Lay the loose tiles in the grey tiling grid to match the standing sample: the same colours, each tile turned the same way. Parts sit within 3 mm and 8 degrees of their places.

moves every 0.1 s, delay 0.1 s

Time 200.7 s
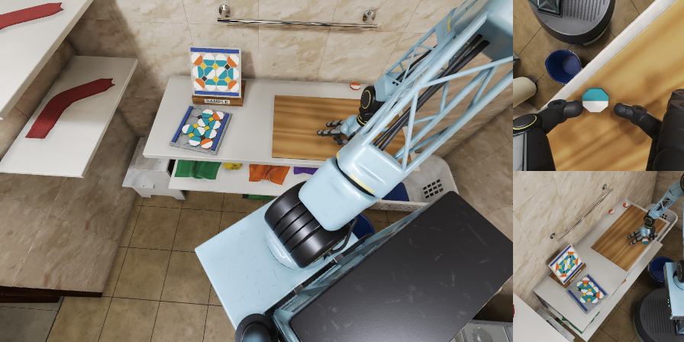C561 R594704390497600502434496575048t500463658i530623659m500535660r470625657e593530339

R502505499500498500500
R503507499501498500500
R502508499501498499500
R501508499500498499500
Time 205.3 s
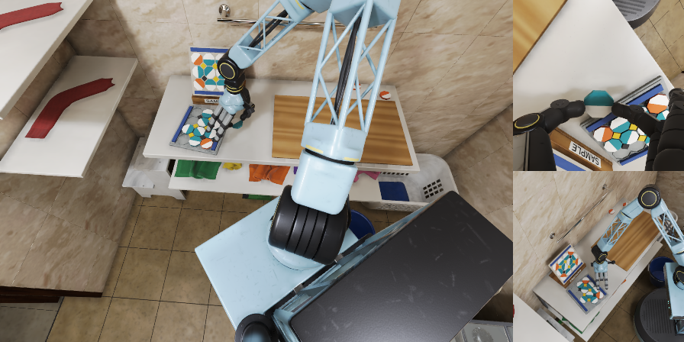C561 R477696420496600497424495435041t500467658i530619662m500531661r470618662e550544383

R433505517501476501500e465534529
R434510516501476500500e461537528
R439513515500478500500
R446513513501481501500
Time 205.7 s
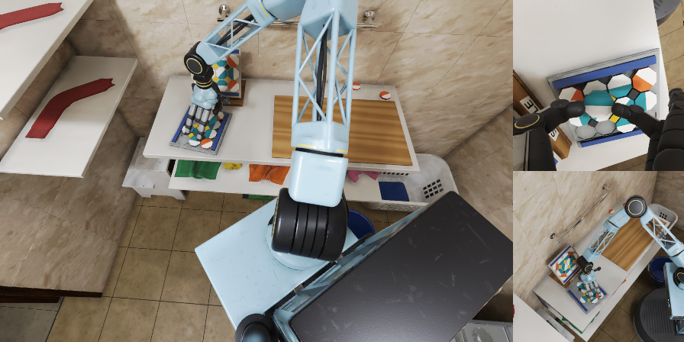C561 R449698427497600496452495412041t500467658i530619662m500531661r470618662e536558395

R459511510501485501500
R470508507501489501500
R482505505501494501500
R492503503501497501500
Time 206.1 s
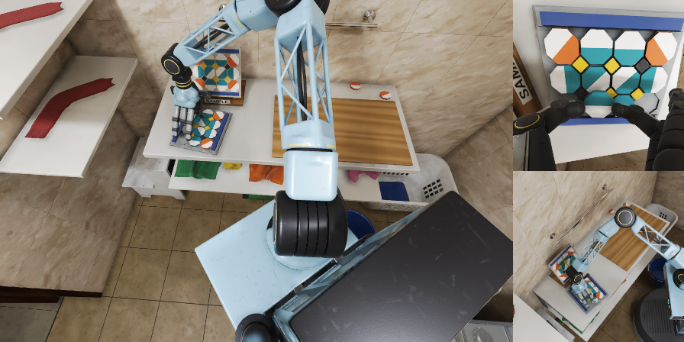C561 R431703431498600495474495404041t500467658i530619662m500531661r470618662e523570402

hold
R500500500
R500499500
hold
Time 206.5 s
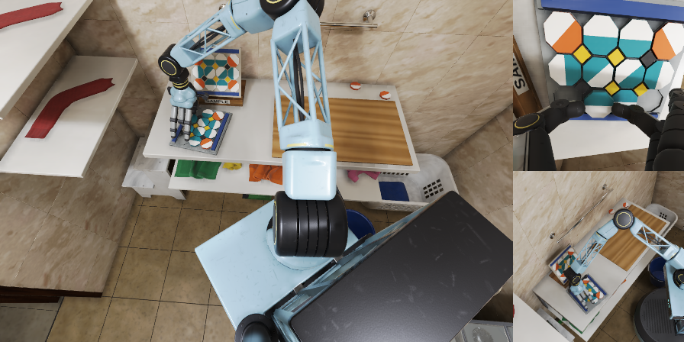C561 R429704432497600496476495403041t500467658i530619662m500531661r470618662e522571402

hold
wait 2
R500502501
R500504502
R500505502
